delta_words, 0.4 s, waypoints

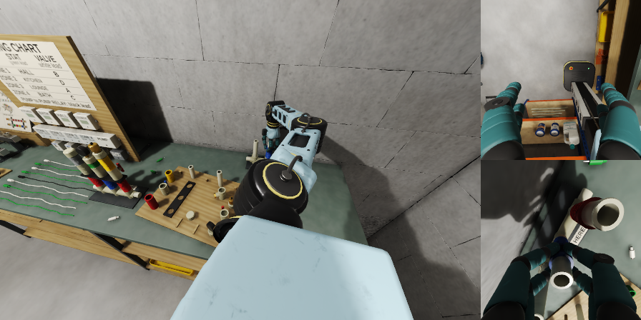R 158 537 677, 1 100 -1, 33 -1 -95, 4, tips 19 -9 130, 19 11 131, -19 13 130, -19 -12 131. L -301 266 -269, 0 100 0, 27 0 96, 112, tips 19 66 131, 19 -66 131, -19 -66 131, -19 66 131. Base. Head -74 43. Camera 662, 0 68 73, 100 0 0

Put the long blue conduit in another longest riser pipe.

R right 0 open 23t499486501i500511500m500510501r500490500 L right 0 tipaway 0 E501500
